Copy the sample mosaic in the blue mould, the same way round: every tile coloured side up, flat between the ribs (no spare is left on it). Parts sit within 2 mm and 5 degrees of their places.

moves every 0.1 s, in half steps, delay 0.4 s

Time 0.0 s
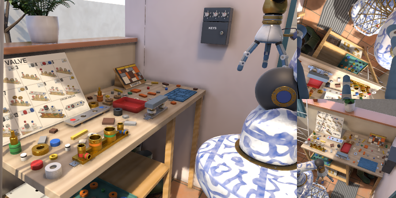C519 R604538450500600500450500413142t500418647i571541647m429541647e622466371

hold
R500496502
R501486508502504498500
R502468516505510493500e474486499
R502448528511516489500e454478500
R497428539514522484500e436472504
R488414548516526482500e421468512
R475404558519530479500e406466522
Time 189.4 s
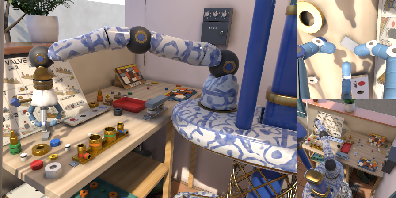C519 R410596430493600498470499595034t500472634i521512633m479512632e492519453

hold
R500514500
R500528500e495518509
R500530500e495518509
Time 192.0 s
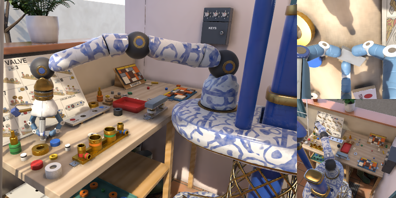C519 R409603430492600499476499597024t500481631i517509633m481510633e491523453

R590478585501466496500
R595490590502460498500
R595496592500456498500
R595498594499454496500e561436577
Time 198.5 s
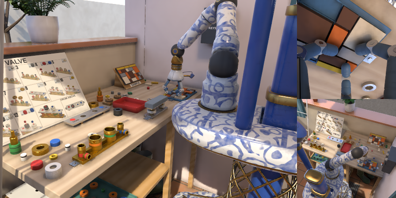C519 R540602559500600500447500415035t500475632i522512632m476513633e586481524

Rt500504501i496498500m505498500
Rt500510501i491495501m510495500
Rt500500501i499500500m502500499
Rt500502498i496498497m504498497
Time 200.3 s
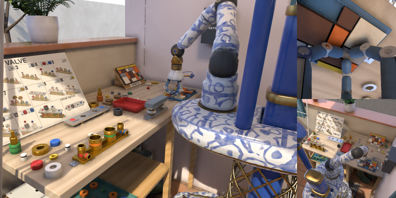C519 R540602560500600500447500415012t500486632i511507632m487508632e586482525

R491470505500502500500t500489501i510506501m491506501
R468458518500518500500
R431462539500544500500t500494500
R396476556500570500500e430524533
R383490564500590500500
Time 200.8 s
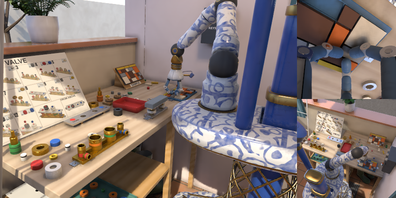C519 R539600560500600500447500415016t500483632i514508632m486508632e586481524

R382496566502602500500
R381498564502606502500
R381498564502604502500
R387500563504592501500
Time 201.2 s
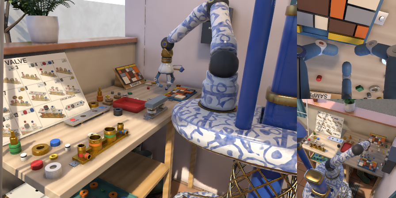C519 R523593569500600499419500441032t500475633i521512633m479512633e578482526

R400502555504572499500
R427502540502544502500
R455502526502522502500
R481502513
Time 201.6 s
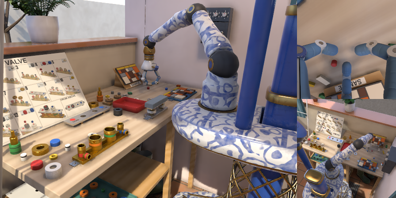C519 R499593582500600499401500512033t500475633i521512633m479513633e556493533

hold
R500498502
R500498502502500500500
hold
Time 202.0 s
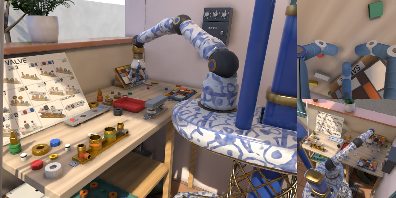C519 R485593589500600499408501540033t500475633i521512633m479513633e540505535

hold
R500500500 B500498500
B500490500
B500478500
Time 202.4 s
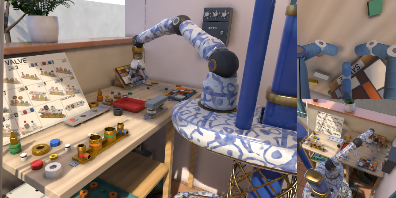C519 R485593590500600500408500540033t500475633i521512633m479513633e540506535

B499466500
B499458500
B499453500
B499451500
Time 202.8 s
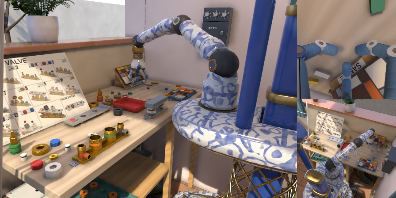C519 R486593592500600500408500540033t500475633i521512633m479513633e540506536

B499453500
B500459500
B500469500
B500480500
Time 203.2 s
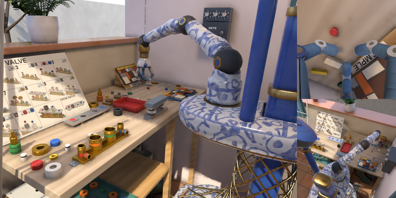C519 R495593608500600500408500540033t500475633i521512633m479513633e549506550

hold
hold
hold
hold
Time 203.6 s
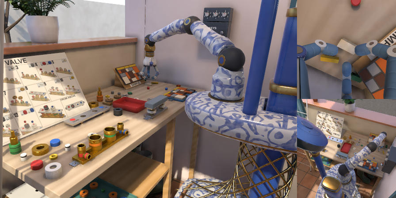C519 R503594621500600500408500540033t500475633i521512633m479513633e557506565

hold
hold
R500510500
R502522500500502502500
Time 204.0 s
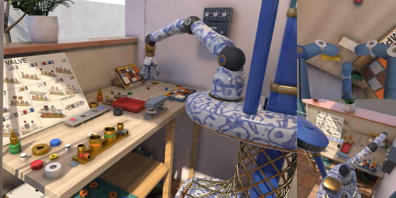C519 R504593622500600500408500540033t500475633i521512633m479513633e558506567

R502526500
R500522500
R500514498
hold
R502500500
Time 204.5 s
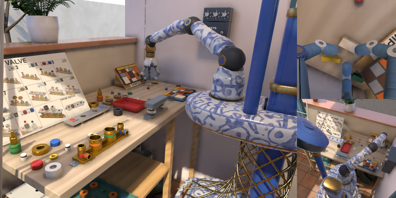C519 R504596622500600500408500540033t500475633i521512633m479513633e558507567

hold
hold
hold
R500514502500502498500
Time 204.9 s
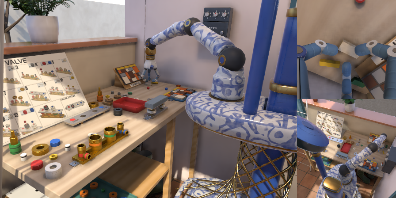C519 R504599622500600500409500540033t500475633i521512633m479513633e558508568

R503528504
R502532502
R502522500
R500512500
hold
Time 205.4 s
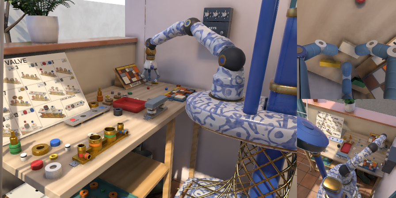C519 R504600622500600500409500541033t500475633i521512633m479513633e558509568

R500500500
hold
Rt500504500i498499500m502498500
Rt500506500i493496500m507495500
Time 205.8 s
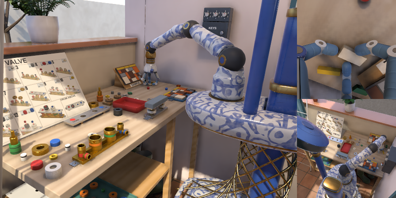C519 R504605622501600500409501541033t500475633i521512633m479513633e557511569

Rt500506500i491495500m504497500
Rt500504500i496497500m505497500
Rt500499500i498500499m502500499
Rt500500498i496498496m506498496
Rt500502498i494497496m507497496
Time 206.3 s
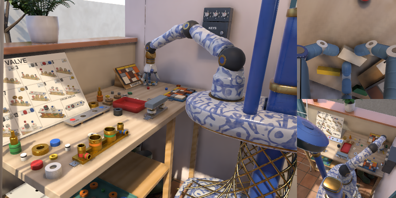C519 R504605622500600500409500541028t500478633i519511633m481511633e557511569

Rt500501499i495498497m505498497
hold
hold
R500482500
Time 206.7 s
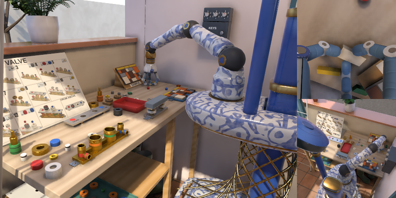C519 R504605622500600500409500541024t500480632i518509633m482509633e557511569

R503462496500502500500
R519446479500514502500
R537440461500528500500i495499498
R562448435500548500500i495499497
R580466415498568500500t500501499
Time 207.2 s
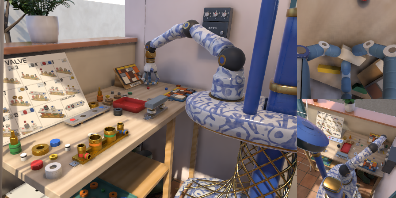C519 R504603622500600500409500541024t500480632i518509633m482509633e557511569

R594482403498584500500i494498497m506498497
R596494401498594500500t500502499e541414430
R596498401498600500500e535424427
R598500398498602500500e528434424
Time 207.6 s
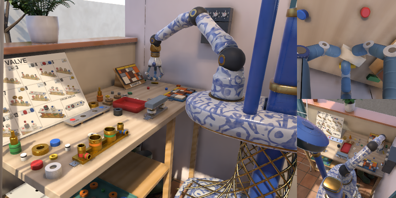C519 R513592612500600501423499563024t500480632i518509633m482509633e564494563

R596500399496598499500
R594504401496592499500
R588512406498578498500
R580522415498562498500
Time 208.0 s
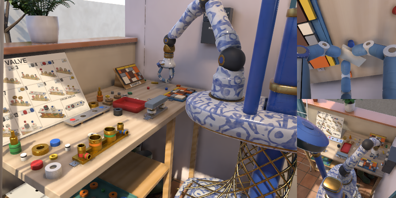C519 R533591592499600501480499598023t500481631i518509633m482509633e573475548

R557532440498540500500
R532536468498522500500
R512524486t500501500m506499497
Rt500500501i495499497m505499497
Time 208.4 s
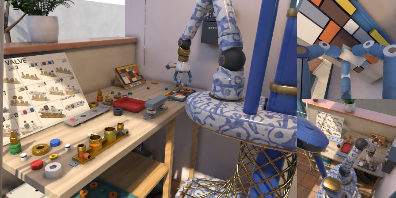C519 R552592572500600501540500591023t500481631i518509633m482509633e578464532

hold
Rt500500499
R500500500t500500499i496500498m505500498
Rm504499498
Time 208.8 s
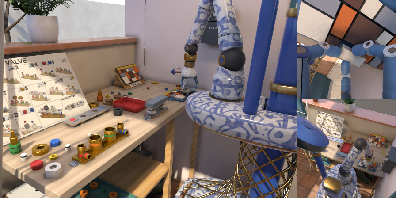C519 R558598565499600500553500585023t500481632i518508633m482509633e579464531

R500504500
R498512498500496500500
R496518499
R498516498
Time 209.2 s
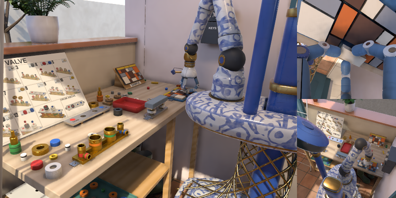C519 R558598565500600500553500585023t500481631i518508633m482509633e578464531

R500510500
hold
R500500500
hold
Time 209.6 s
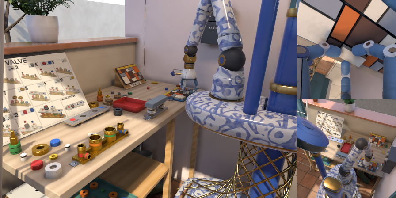C519 R557601565500600500552500586023t500480631i518509633m482508633e577465533

Ri495499498m505499498
Ri498500499m503500499
Ri499500500m501500500
Rt500499500i501501500m499501500
Rt500498500i502501500m498501500
Rt500497500i503502500m497501500
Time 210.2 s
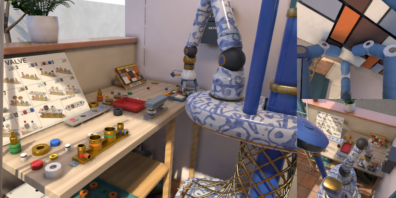C519 R557602565500600500552500586023t500480631i518509632m482508633e577466534

Rt500496500i503502500m497502500
Rt500498500
Ri502501500
hold
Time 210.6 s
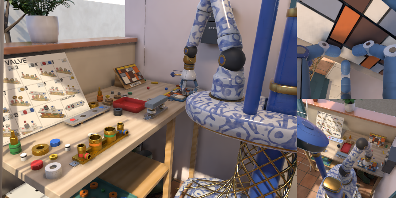C519 R557602565500600500552500586025t500480632i518509632m481509633e577466534

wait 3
R499478504500498500500i500500501
R492458513502498498500
R472454546504494497500i499500500
R448464581504488497500t500500501i499501500m501501500
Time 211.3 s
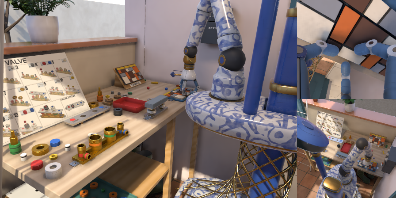C519 R557602565500600500552500586032t500477632i522511632m478511633e577466534

R435478603504484497500e482526545
R431490608506480497500
R430496612508476497500
R428498612510474497500
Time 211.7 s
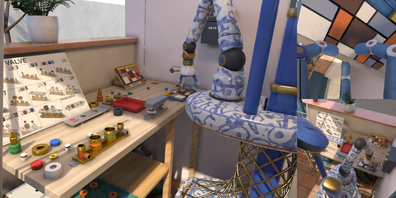C519 R555595569500600501550499587032t500477632i522511633m478511633e578464531

R428500612510474497500
R428502612510476497500
R428502612508476497500
R430504612506478497500
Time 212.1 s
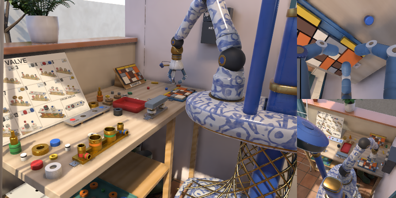C519 R541592592503600504537495593031t500477632i521512633m479512633e572471541

R433514608504480499500
R440524595504484499500
R456532566
R477536537504496501500
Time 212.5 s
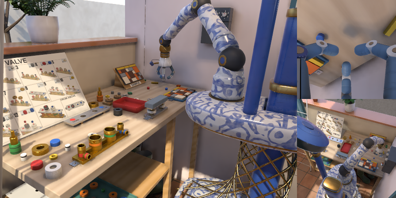C519 R526592615504599509519490598031t500477632i521512633m479512633e563484554

R490524517
hold
R498502500
R500500500500500500500
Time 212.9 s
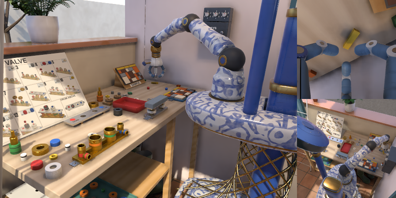C519 R514596634505599510508489599031t500477632i521512633m479512633e555505565

hold
hold
R498514500
R498528502500498500500
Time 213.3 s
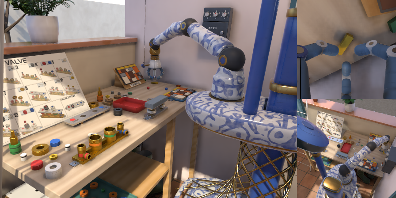C519 R513599636504599512508488599031t500477632i521512633m479512633e554509566

R498532502
R500524500
hold
hold
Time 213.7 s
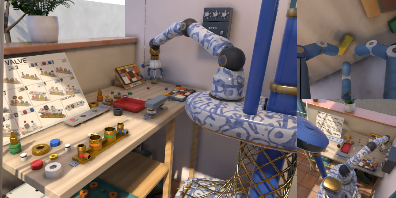C519 R513600636504599512508488599031t500477632i521512633m479512633e554509566

R500500500
hold
Rt500502500i497499500m503499500
Rt500505500i495498500m505497500
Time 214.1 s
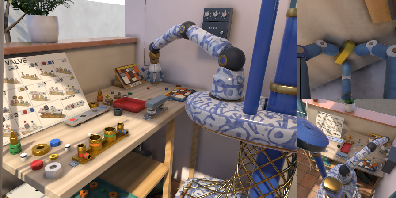C519 R512605636504599511507488599031t500477632i521512633m479512633e553512567

Ri495497500
Rt500504500i495497500m505497500
Rt500503500i496497499m505497499
Rt500499500i499499499m502499499
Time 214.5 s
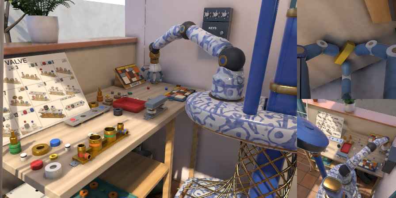C519 R512606637504599512507488599029t500477632i520511633m480511633e553512567

Rt500501498i497498497m503498497
Ri497498497m503498497
Rt500504498i496497497m504497497
Ri497498499
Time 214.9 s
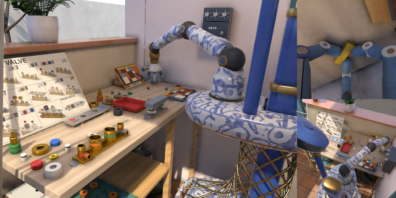C519 R512605637504599512507488599019t500482633i515509633m486509633e553512567

hold
Rm502498499
hold
R500496500
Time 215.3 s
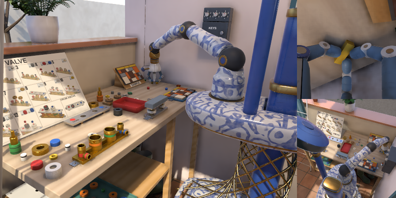C519 R512605637504599512507488599016t500481632i512508630m488508631e553512567

R500482500
R501466496
R511452476500490498500e521448487
R520446453499478496500
R534452423496458497500
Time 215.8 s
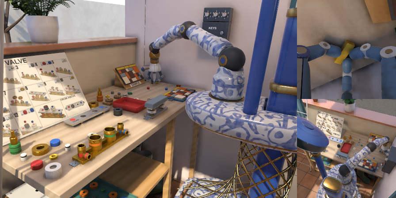C519 R512605636504599511507488599014t500481632i511508631m489508631e553512567

R543468400493442495500
R550482387489430495500
R551492382487424496500
R551500384485424496500
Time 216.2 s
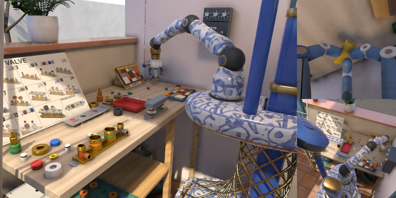C519 R514596632504599512499488599014t500481632i511508631m489508631e557502564

R551504382485426496500
R548512389488434498500
R544522401488446500500e540474483
R531530431490468501500e526492499
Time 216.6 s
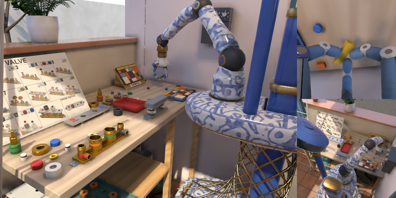C519 R524592610502600509453493588014t500481632i511508631m489508631e568482554

R517534459494484501500e509504507
R506524483
hold
R502500500
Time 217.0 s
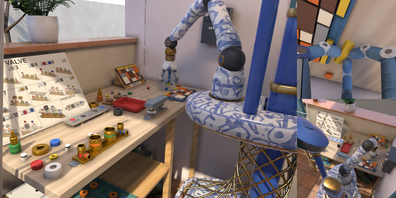C519 R534594586500600503418499557014t500481632i511508631m489508631e577473547

hold
hold
hold
R500508500
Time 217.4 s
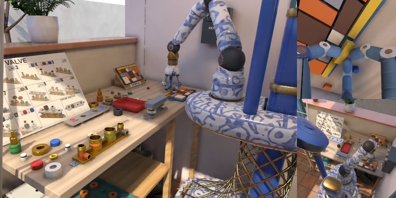C519 R536599581500600500414500551014t500481632i511508631m489508631e578474548

R500514500500502500500
R500514500
R500510500
R500506500
hold
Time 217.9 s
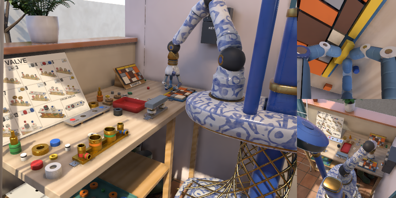C519 R536600581500600500414500551014t500481632i511508631m489508631e578474549

hold
Rt500502499m500498500
Rt500500499i503500501m496500501
Rt500497500i507503501m492503501
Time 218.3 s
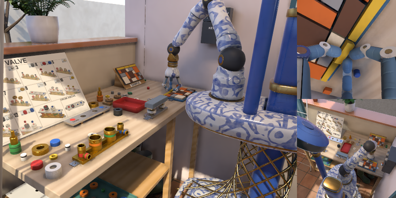C519 R536602581500600500415500552014t500481632i511508631m489508631e577476550

Rt500496501i509503502m491503502
Rt500496501i507503501m493503501
Rt500496501m497502501
hold
